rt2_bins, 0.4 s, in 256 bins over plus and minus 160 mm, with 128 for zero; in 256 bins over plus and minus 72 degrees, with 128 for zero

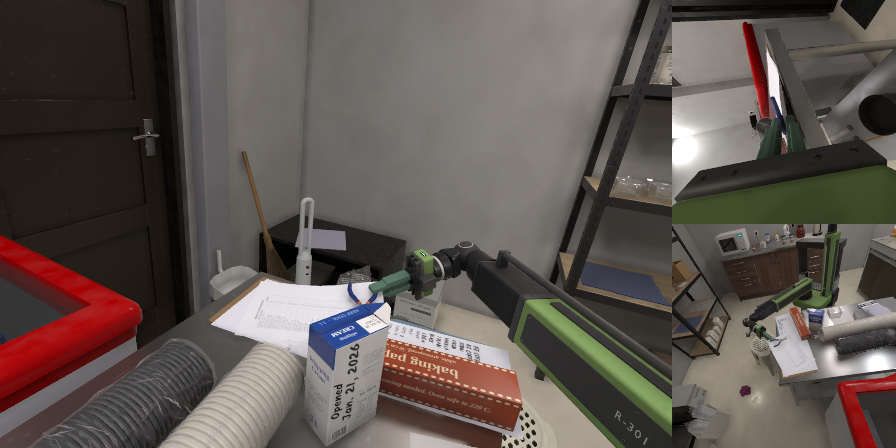R 683 154 831, -5 97 -25, 10 -25 -96, 11. Camera 29 512 1263, 88 -33 -35, -32 -94 8

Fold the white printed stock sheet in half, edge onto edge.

0 128 128 145 128 128 128 255
